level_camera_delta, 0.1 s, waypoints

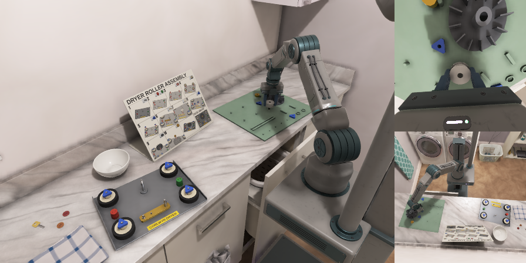R 375 774 1313, 1 100 0, 100 -1 -2, 45. Base. Camera 821, -2 59 81, 100 4 0

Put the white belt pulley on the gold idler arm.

R483464478500501500490 B501500500
